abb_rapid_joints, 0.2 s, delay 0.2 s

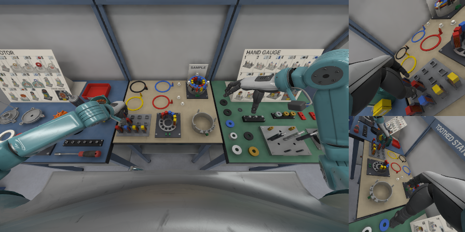R joints 21 45 -1 130 68 -94 -5, 388 -254 252, 0 0 -100, 71 71 0, 96, tips 15 -12 123, 21 106 124, 4 106 125. L joints 26 57 -50 124 20 -68 61, 416 253 93, 0 0 -100, -100 0 0, 20, tips 15 -23 124, 15 -71 126, 6 -43 74. Torso joints 391. Base. Camera 110 0 612, 51 0 -86, 0 -100 0
T_ROB_R: MoveAbsJ [21.3,45.2,-1.4,130.1,68.1,-93.6,-5.3], vmax, fine, tool0;
T_ROB_R: g_MoveTo 96.0;
T_ROB_R: Set_thumb [15.2,-12.0,123.1];
T_ROB_R: Set_index [21.2,105.7,124.2];
T_ROB_R: Set_middle [4.1,106.3,125.3];
T_ROB_L: MoveAbsJ [26.2,57.1,-50.1,123.7,20.4,-68.4,60.5], vmax, fine, tool0;
T_ROB_L: g_MoveTo 19.7;
T_ROB_L: Set_thumb [14.6,-22.5,123.9];
T_ROB_L: Set_index [15.2,-71.4,125.7];
T_ROB_L: Set_middle [6.3,-43.0,74.1];
Set_torso [391.4];
Set_base [0.0,0.0,0.0];

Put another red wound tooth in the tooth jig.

T_ROB_R: Set_thumb [15.0,-12.0,123.1];
T_ROB_R: Set_index [21.2,105.6,124.3];
T_ROB_R: Set_middle [4.0,106.3,125.3];
T_ROB_L: MoveAbsJ [25.5,56.4,-50.6,122.4,19.1,-67.5,60.7], vmax, fine, tool0;
T_ROB_L: g_MoveTo 12.9;
T_ROB_L: Set_thumb [15.6,-26.5,124.9];
T_ROB_L: Set_index [15.2,-65.4,125.7];
T_ROB_L: Set_middle [6.2,-43.1,74.4];
